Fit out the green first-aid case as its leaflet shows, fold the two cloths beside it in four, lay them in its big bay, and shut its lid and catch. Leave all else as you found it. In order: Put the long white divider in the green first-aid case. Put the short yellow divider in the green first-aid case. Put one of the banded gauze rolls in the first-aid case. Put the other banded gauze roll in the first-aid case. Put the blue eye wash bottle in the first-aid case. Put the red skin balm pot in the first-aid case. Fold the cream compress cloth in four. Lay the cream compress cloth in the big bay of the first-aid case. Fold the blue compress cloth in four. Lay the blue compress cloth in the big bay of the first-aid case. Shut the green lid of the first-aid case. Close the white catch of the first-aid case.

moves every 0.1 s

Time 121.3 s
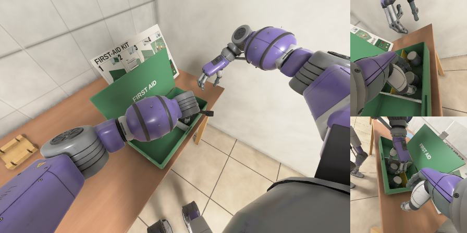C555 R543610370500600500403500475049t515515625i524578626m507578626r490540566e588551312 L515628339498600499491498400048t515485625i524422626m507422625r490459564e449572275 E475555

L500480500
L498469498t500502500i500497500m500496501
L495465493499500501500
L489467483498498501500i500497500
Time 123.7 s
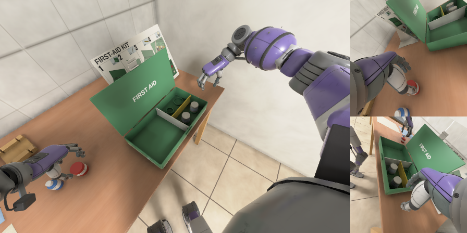C555 R543610370500600500403500475049t515515625i524578626m507578626r490540566e588551312 L413617278501600501492501400053t515487625i524419626m507419626r490460566e383540189 E475555

L451507475
L456506478
L465505483
L476503489
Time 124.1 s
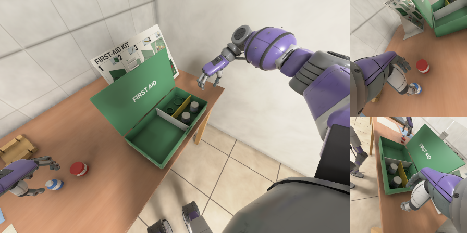C555 R543610370500600500403500475049t515515625i524578626m507578626r490540566e588551312 L396619270500600501491501400053t515487625i524419626m507419626r490460566e386534181 E475555

L489502495
hold
hold
hold
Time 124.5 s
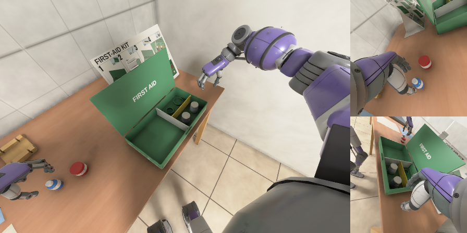C555 R543610370500600500403500475049t515515625i524578626m507578626r490540566e588551312 L391620268500600501491501400053t515487625i524419626m507419626r490460566e386534180 E475555

L500500500
hold
hold
L500513500499500500500
L500525501
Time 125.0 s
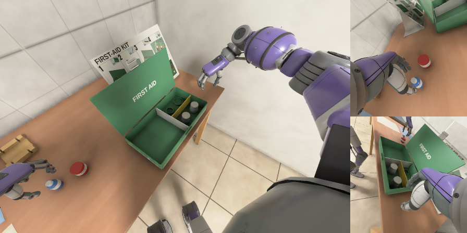C555 R543610370500600500403500475049t515515625i524578626m507578626r490540566e588551312 L391623268500600500491500400053t515487625i524419626m507419626r490460566e386534181 E475555

L500530501
L500527501
L501516500
L501506500
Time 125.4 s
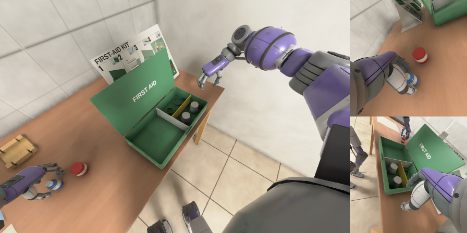C555 R543610370500600500403500475049t515515625i524578626m507578626r490540566e588551312 L392632268500600500491500400053t515487625i524419626m507419626r490460566e385539185 E475555

hold
Lt500496500i500503500m500503500
Lt500494500i500505500m500506500
Li500505500
Lt500496500i500505500m500506500
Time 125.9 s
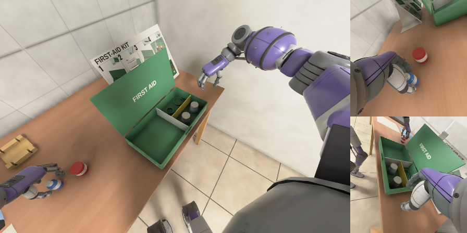C555 R543610370500600500403500475049t515515625i524578626m507578626r490540566e588551312 L392632268500600500491500400044t515482625i524423626m507423626r490460566e384539185 E475555

Lt500496500i500506500m500506500
Lt499496500i500506500m500506500
Lt499496500i500506500m500506500
Lt500495500i500506500m500506500
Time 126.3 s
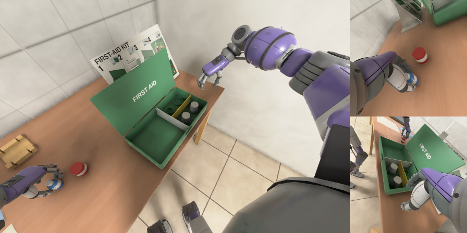C555 R543610370500600500403500475049t515515625i524578626m507578626r490540566e588551312 L392632268500600500491500400033t515478625i524430626m507430626r490460566e384539185 E475555

Lt500495500i500506500m500506500
Lt500494500i500506500m500506500
Lt500498499i500502499m500502499
Lt501493498i499503499m500503498r500500499
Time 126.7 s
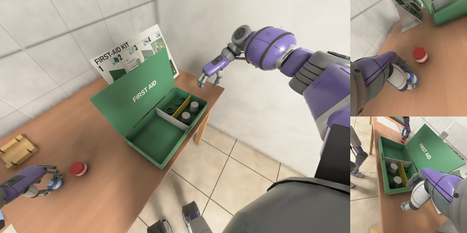C555 R543610370500600500403500475049t515515625i524578626m507578626r490540566e588551312 L392632268500600500491500400027t515476625i524435626m507435626r490460566e384539185 E475555

Lt501488496i499504498m499505497r500500497
Lt501485496i499506498m499506497
Lt501486497r500500497
Lm500506498r500500497
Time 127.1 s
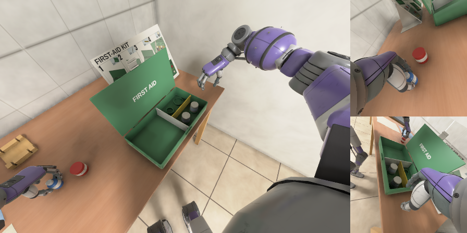C555 R543610370500600500403500475049t515515625i524578626m507578626r490540566e588551312 L391632268500600500491500400025t515474624i524434625m506435625r490460563e384539185 E475555

hold
Lr500500497
hold
L500498500i499507499r500499497
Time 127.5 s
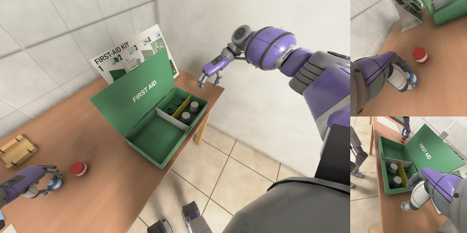C555 R543610370500600500403500475049t515515625i524578626m507578626r490540566e588551312 L392632268500600500491500400025t515474624i524434625m506435625r490460560e385539185 E475555

L500486500
L502472501499501500500
L511465503494502502500i499507498r500499498
L522464505488502505500
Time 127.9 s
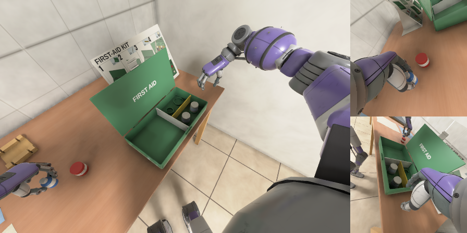C555 R543610370500600500403500475049t515515625i524578626m507578626r490540566e588551312 L393623268499600496490496401025t515474624i524434626m506435625r490459557e385536183 E475555

L535467510482503508500
L544471515477504509500r500499499e489516547
L549476521478504509500e489519567
L550481526483503508500e495518577
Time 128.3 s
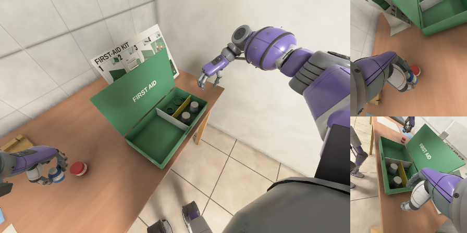C555 R543610370500600500403500475049t515515625i524578626m507578626r490540566e588551312 L410610273486594469487467406025t515474624i524435625m506435625r490457556e382541199 E475555

L550487528494502504500e501515565
L549489530504501500500
L548492530508501498500
L548493531509501498500
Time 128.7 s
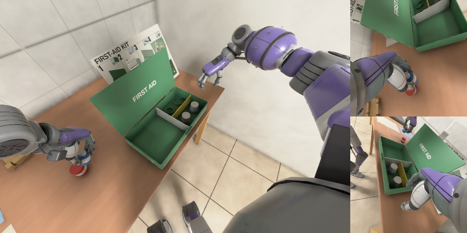C555 R543609370500600500403500475049t515515625i524578626m507578626r490540566e588551312 L431605285483594469486467407025t515474624i524435625m506435625r490457556e384547223 E475555

L547495532509500498500
L547496533509500498500
L547497534509500498500e523511544
L546498535509500498500e526509543
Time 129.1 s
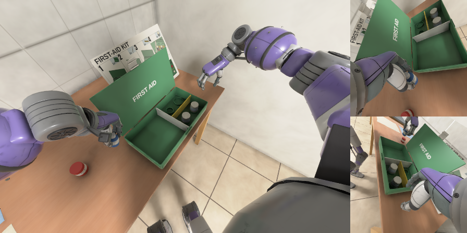C555 R543609370500600500403500475049t515515625i524578626m507578626r490540566e588551312 L449603298485597480486477404025t515474624i524435625m506435625r490457556e392553242 E475555

L544499535509501498500e527510539
L543501536510501498500e529512536
L542501538509500497500e532511534
L540503540507499497500e534509532
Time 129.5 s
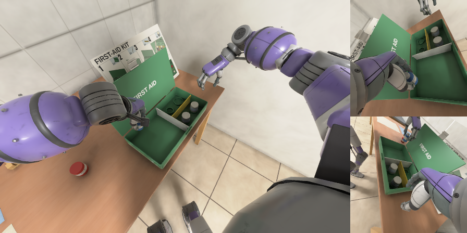C555 R543609370500600500403500475049t515515625i524578626m507578626r490540566e588551312 L470603316488599494485492402025t515474624i524435625m506435625r490457556e405557259 E475555

L538506543504498497500e537508530
L534508544503498496500e537506526
L530511546502498495500
L526514548502498495500
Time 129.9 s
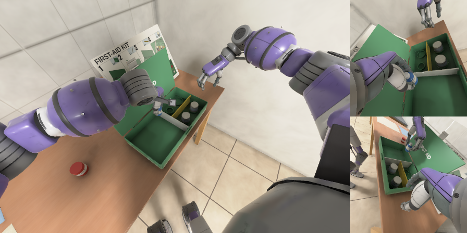C555 R543610370500600500403500475049t515515625i524578626m507578626r490540566e588551312 L485607334494600497487497401025t515474624i524435625m506435625r490457556e421560270 E475555

L523517547502498495500
L519520542502498496500
L512524530502498497500
L506529518
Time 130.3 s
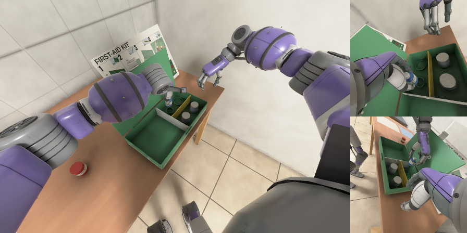C555 R543610370500600500403500475049t515515625i524578626m507578626r490540566e588551312 L494613350499600499490498401025t515474624i524435625m506435625r490457556e436563276 E475555

L501531507e510511498
L499529502e506510497
L499517500
hold
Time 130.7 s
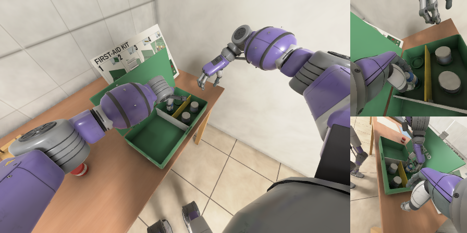C555 R543609370500600500403500475049t515515625i524578626m507578626r490540566e588551312 L495625353500600499490499400025t515474624i524435625m506435625r490457556e440567275 E475555

L499501500
hold
hold
hold
hold
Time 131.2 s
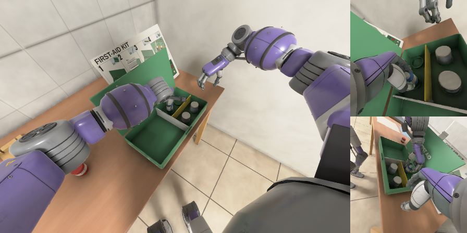C555 R543609370500600500403500475049t515515625i524578626m507578626r490540566e588551312 L495626353500600500490500400025t515474624i524435625m506435625r490457556e440567275 E475555

L500502499501500501500
L499504499
L499506499501500501500
L499506500
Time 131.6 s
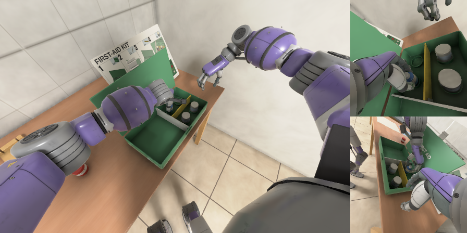C555 R543610370500600500403500475049t515515625i524578626m507578626r490540566e588551312 L494628353499600501490501400025t515474624i524435625m506435625r490457556e440568275 E475555

L499506499501500501500
L499505500
L500505500
L500506500
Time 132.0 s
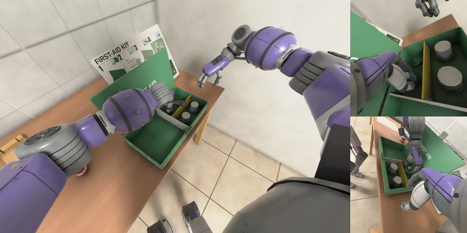C555 R543609370500600500403500475049t515515625i524578626m507578626r490540566e588551312 L494630353498600502491502400025t515474624i524435625m506435625r490457556e440569274 E475555

L500506500
L500506500
L500506500
hold
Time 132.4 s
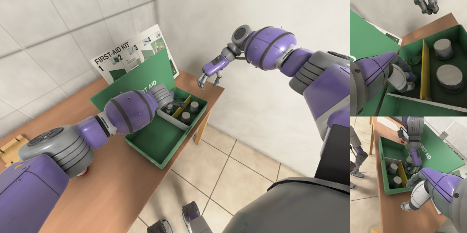C555 R543609370500600500403500475049t515515625i524578626m507578626r490540566e588551312 L494632353498600502490502400025t515474624i524435625m506435625r490457556e441570274 E475555

L500500500
hold
hold
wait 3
Rt500497500i500504500m500504500 Lt501492498i499504499m500503499
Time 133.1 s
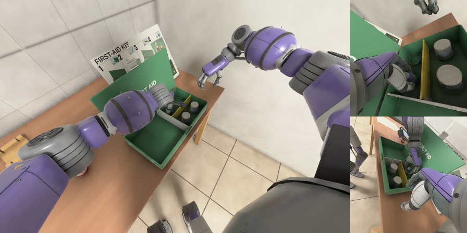C555 R543609370500600500403500475049t515515625i524578626m507578626r490540566e588551312 L494631353498600502490502400025t515474624i524435625m506435625r490457556e441570274 E475555

Rt500491500i500509500m500509500 Lt500499500i500501500m500501500
Rm500509500 Lt500501500i500499500m500499500
Lt500501500i500498500m500498500
Lt500502500i500498500m500498500
Lt500502500i500497500m500497500
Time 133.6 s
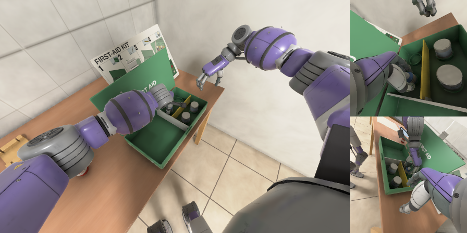C555 R543609370500600500403500475066t515506625i524587626m507588626r490540566e588551312 L494632353498600502490502400029t514477624i524432625m506433625r490457556e441570274 E475555

Lt500506500i500493500m500493500r500501503
Lt501504500r500502506
Lr500502508
hold
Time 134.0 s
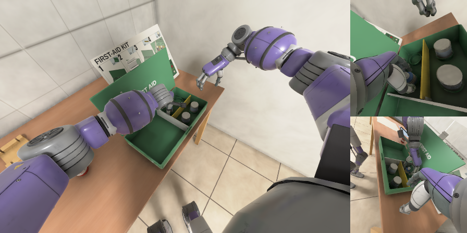C555 R543609370500600500403500475067t515506625i524587626m507588626r490540566e588551312 L494632353498600502490502400040t515481624i524426626m506426626r490459561e441570274 E475555

Lr500501504
Lr500500503
R496500496 L500494500
R487500487 L500481500
